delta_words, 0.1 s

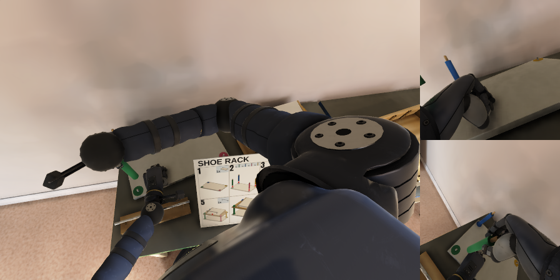R -274 494 256, 0 100 4, -61 -3 79, 16, tips 16 30 124, 21 61 125, 4 61 125, -13 56 122, -27 57 110. L -192 738 331, 11 81 57, 39 49 -78, 0, tips 21 -44 80, 17 -50 125, 6 -43 74, -10 -40 66, -22 -38 60. Base. Head -40 56. Camera 767, 0 83 55, 100 0 0

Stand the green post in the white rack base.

R left 17 down 44 near 8 ccw 4 close 15t501519494i499488496m500495498r500501500l500500500 L right 2 down 15 near 7 tipnear 2t501499501i506524487m500500500r500501500l500500500 B500500500
